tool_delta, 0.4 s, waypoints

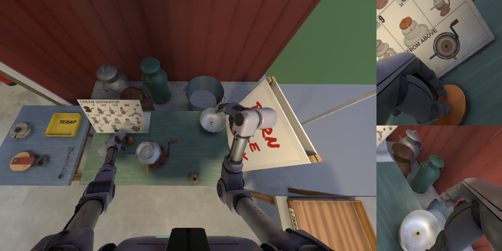R 189 592 264, 0 100 0, -50 0 87, 96, tips 15 -12 123, 26 105 124, 5 106 125, -16 106 122, -40 102 103. L -478 955 249, 0 100 0, 0 0 -100, 6, tips 15 -34 124, 21 -56 125, 5 -55 125, -11 -40 59, -27 -38 54. Base. Head 0 69. Camera 987, 0 93 36, 100 0 0

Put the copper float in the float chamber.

Rt500500500i500500500m500500500r500500500l500500500 L498500499500500500494t500489497i500505499m500506498r500499498l500498497 E499500
